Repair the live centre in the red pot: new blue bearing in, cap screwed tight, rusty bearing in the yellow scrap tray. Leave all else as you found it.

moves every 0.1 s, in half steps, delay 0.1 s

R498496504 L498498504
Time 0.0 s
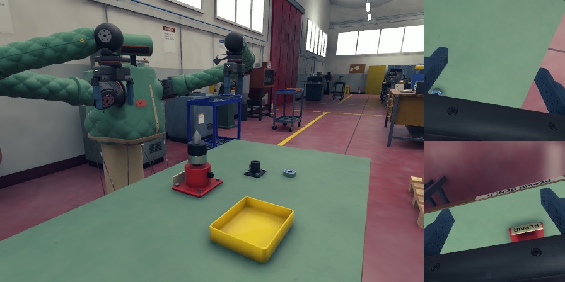C514 R419521459500600500557500582110e296494459 L526516533500600500557500582110e552480656

B501498500
B505492500
B509483500
B514475500
B518467500
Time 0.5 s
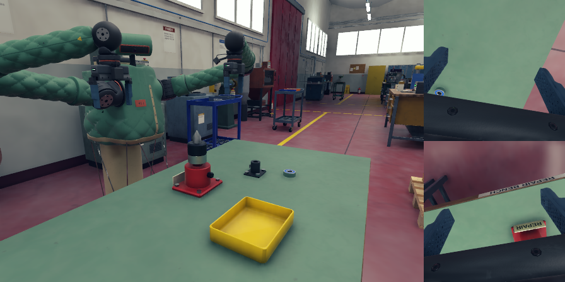C514 R418521453500600500557500582110e295494452 L526516527500600500557500582110e551480648

B522461500
B525454500
B528449500
B529447500
B530445500
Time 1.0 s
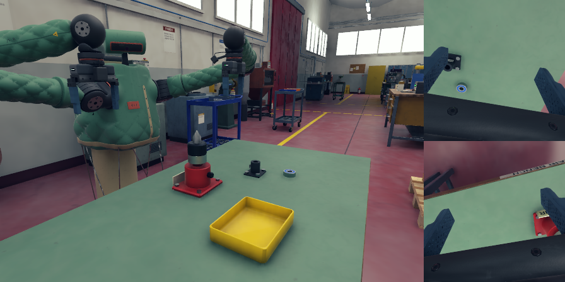C514 R415522425500600500557500582110e292494425 L523516499500600500557500582110e548480622

B531443500
B530445500
L500496504 B529447500
B527452500
B524456500
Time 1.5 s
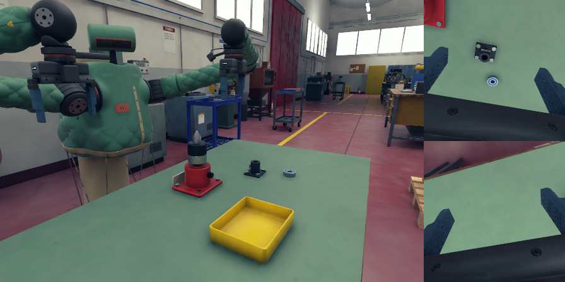C514 R412522394500600500557500582110e289494393 L519516468500600501557500582110e545480591

B521463500
B516470500
B512477499
B508486500
R498496504 B504494500
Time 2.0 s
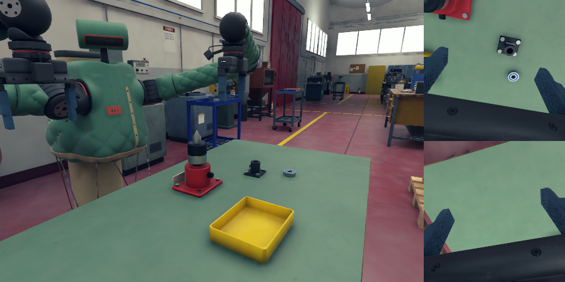C514 R410521377500600500557500582110e287494377 L517516452500600501557500582110e543480575

hold
hold
hold
hold
hold
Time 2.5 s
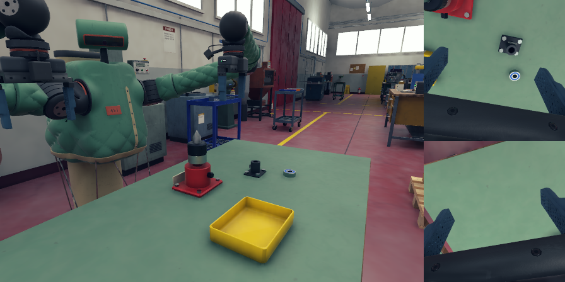C514 R410521377500600500557500582110e287494377 L518515451500600500557500582110e543480574

hold
hold
R502496505500502500475 L500498506500500500460
R512498513500508500500 L498500510498506499500
R528498527500516500500e535480488 L496502516497512497500
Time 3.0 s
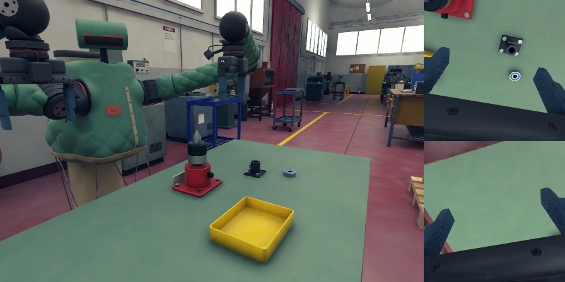C514 R411522378500600500559500581093e288493377 L517516452500600500558500581085e543480574

R554500548500528500500 L494504526495522496500
R578500564500540500500 L490508535494530493500
R588500575498548499500e595416489 L489512543494536493500
R591500578498550499500e600414493 L488510545492538493500
R589500578500550500500e605418497 L487510542491538494500
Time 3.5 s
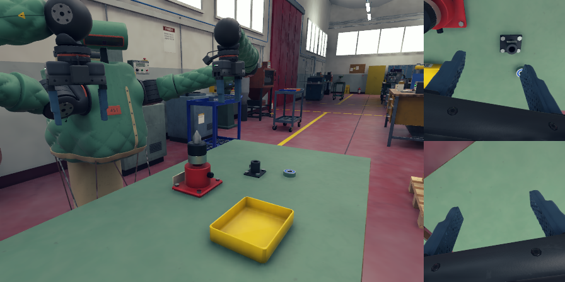C514 R431523393499600499583501555085e306477374 L515519460505600494578500563070e545484584

R588502575501552498500e610424502 L485508541491536494500
R589502573501550498500e612428507 L485510541491536494500
R590502576501550498500e618430512 L484510543491538496500
R590502576500550500500e622432518 L487512542491538496500
R592502576500552500500e624434525 L487510542491538496500
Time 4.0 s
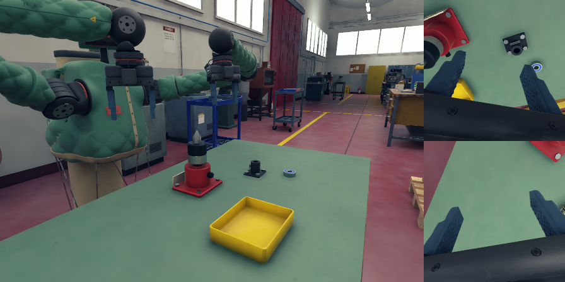C514 R454524411499600500599501513085e334457376 L512522471506599484594500533070e547489598

R592502576501552498500e624442529 L484510543490538498500
R590500576499550497500e620448534 L483510543490536498500
R585500573499548497500e619454538 L483510541490536498500
R582500570500546500500e614460542 L483510543491538501500
R564500554501536498500e593472536 L483510543491538501500
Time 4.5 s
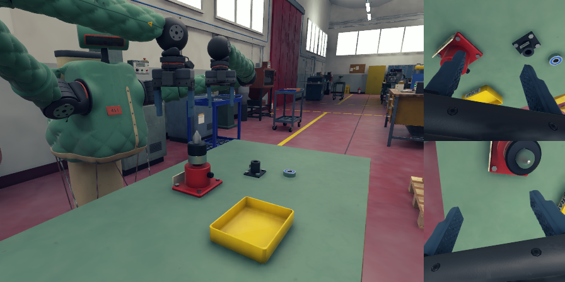C514 R478525430499600500595501468085e363442385 L509525481500597474600500500070e548497612

R543500537501524498500 L483512543491538501500
R517496516501512498500 L482510540491536501500
R503496503 L481508536490534503500
L485504526493526501500
L490504520495518502500
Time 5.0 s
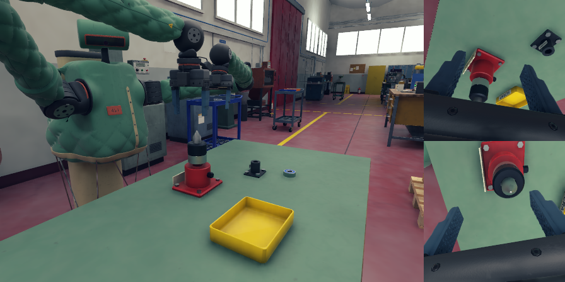C514 R484525435500600500591500458085e370440388 L505528491490594468595500470070e546504625

R498498499
L497500503
hold
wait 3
R496496500 L496496500
R494496500 L496494500
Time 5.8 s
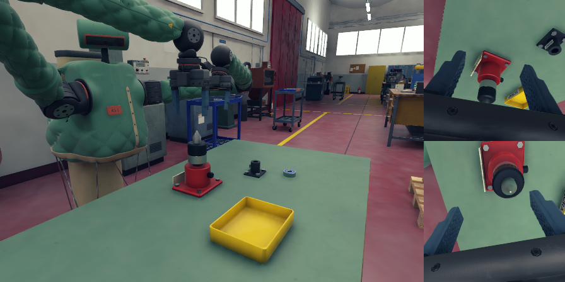C514 R484525435500600500591500458085e370440388 L505529492488594467594500467070e546505627

hold
L496496498
L496498498500502500500
hold
R498500499500502500495
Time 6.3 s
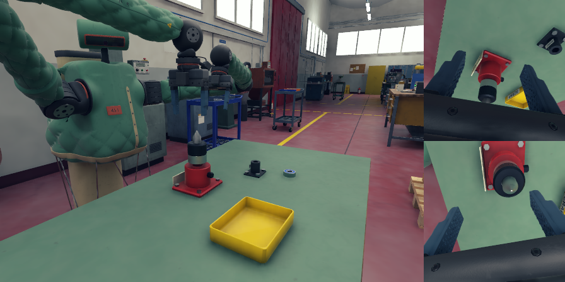C514 R484525434500600500591500458085e369440388 L504529492488594467594500466070e546505627

R501508498500508500500
R504520495500514500500
R507538492500524500500
R511552489500530500500
R513560488500534500500e540512503
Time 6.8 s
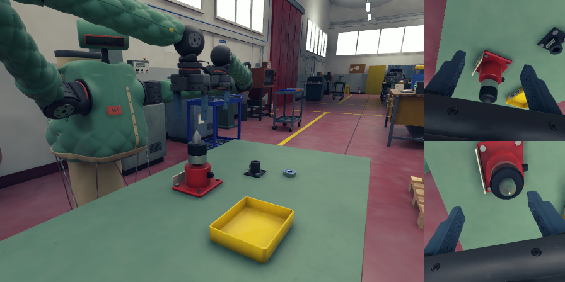C514 R485531433500600500585500447080e373441388 L504529492488594467594500466070e546505627

R513560488498534499500e541510506
R510552491498530499500e538512503 Le502498496
R507548494501526498500e535516499 L497496501
R502544496501520498500
R498540499500516500500
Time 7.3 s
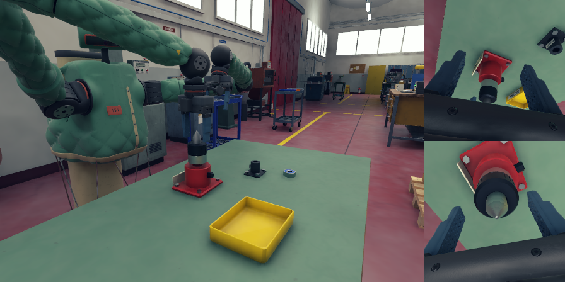C514 R489546431500600500567500426080e379443389 L504528492488594467594500466070e546504627

R498532499500512500500
R498526499500508500500
hold
R497502501
R497496501500500500466
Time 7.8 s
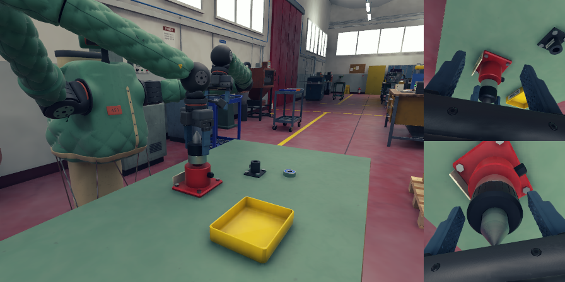C514 R489553431500600500561500421080e382444388 L504529492488594467594500466070e546505627

hold
hold
hold
hold
hold
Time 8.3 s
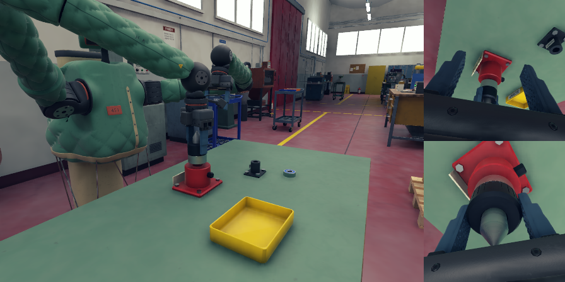C514 R489553430500600500561500421058e382444388 L504529492488594467594500466070e546505627

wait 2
R497498501500486500500
R497498501500464500500
R497498501500430500500e506534481
R497498501500400500500
R497498501500386500500e505548472
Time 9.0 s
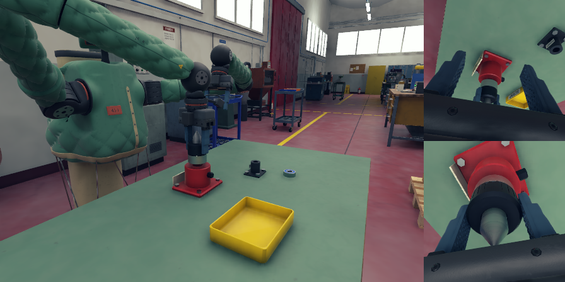C514 R489553430500600500584500446058e381449385 L504529492488594467594500466070e546505627

R497498503500384500500
R497498503502386501500e505546476
R497496503502384501500
R495496502502386501500e505546478
R495496502502384501500e508542481
